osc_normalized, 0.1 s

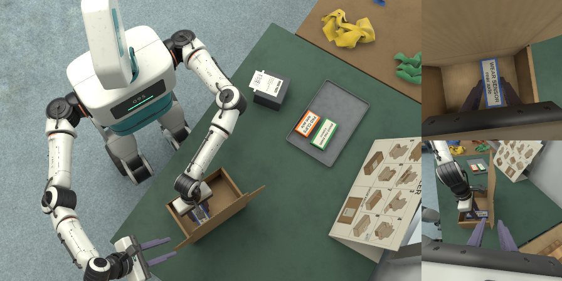R 618 -170 1026, 9 69 -72, 99 -15 -2, 34. L 547 -23 820, 21 1 -98, 3 -100 0, 49. Base. Camera 793 -111 2346, -28 17 -94, 54 84 -1

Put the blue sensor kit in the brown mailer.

[0.000, 0.000, 0.000, 0.000, 0.000, 0.000, 0.46, 0.003, -0.002, -0.005, 0.000, 0.000, 0.000, 0.00, 0.000, 0.000, 0.000]
